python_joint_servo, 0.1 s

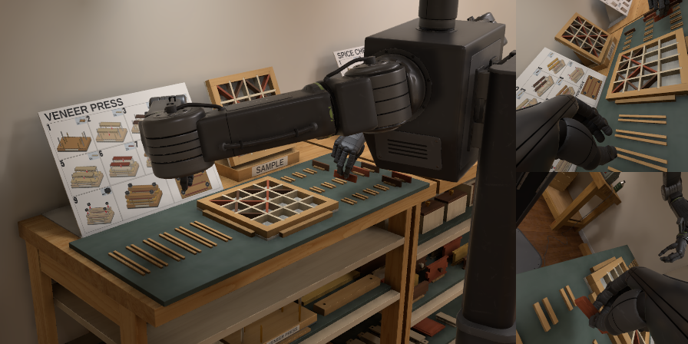R joints 63 89 -98 109 132 -43 -110, 352 -334 77, 21 9 -97, -5 100 8, 2, tips 12 31 105, 18 47 105, 3 46 104, -8 33 56, -18 33 51. L joints 77 48 -89 103 84 -47 -7, 519 108 164, 0 0 -100, -49 87 0, 13, tips 13 -27 105, 20 -52 106, 5 -52 105, -8 -34 56, -18 -33 50. Torso joints 830. Base. Camera -320 1216 705, 48 -80 -35, -86 -51 0
right.servo_j([1.095, 1.552, -1.718, 1.897, 2.299, -0.743, -1.928])
right.gripper.move(0.002)
right.move_thumb(0.012, 0.031, 0.105)
right.move_index(0.018, 0.047, 0.105)
right.move_middle(0.003, 0.046, 0.104)
right.move_ring(-0.008, 0.033, 0.056)
right.move_little(-0.018, 0.033, 0.051)
left.servo_j([1.341, 0.839, -1.549, 1.792, 1.460, -0.817, -0.126])
left.gripper.move(0.013)
left.move_thumb(0.013, -0.027, 0.105)
left.move_index(0.020, -0.052, 0.106)
left.move_middle(0.005, -0.052, 0.105)
left.move_ring(-0.008, -0.034, 0.056)
left.move_little(-0.018, -0.033, 0.050)
torso.move(0.830)
base.move(0.000, 0.000, 0.000)

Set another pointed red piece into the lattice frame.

right.servo_j([1.127, 1.386, -1.688, 1.888, 2.175, -0.764, -1.820])
right.gripper.move(0.000)
right.move_thumb(0.012, 0.039, 0.103)
right.move_index(0.018, 0.045, 0.104)
right.move_middle(0.003, 0.043, 0.102)
right.move_ring(-0.009, 0.033, 0.056)
left.servo_j([1.340, 0.840, -1.549, 1.792, 1.460, -0.815, -0.127])
left.move_ring(-0.008, -0.034, 0.055)
